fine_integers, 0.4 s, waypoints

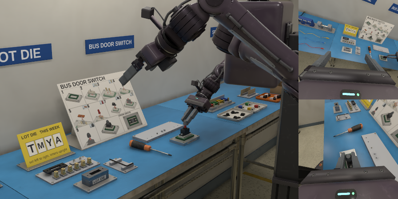R 357 -162 998, 30 71 -64, 92 -39 0, 19. L 255 462 1328, 73 -22 -64, -16 -97 16, 110. Base. Camera -199 1287 1510, 44 -86 -26, -89 -46 0
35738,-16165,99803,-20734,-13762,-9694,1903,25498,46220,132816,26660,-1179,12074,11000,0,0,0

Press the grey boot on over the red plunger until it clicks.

35906,-16154,99476,-20244,-13452,-10292,866,25522,46204,132806,26657,-1185,12089,11000,-7,-8,1
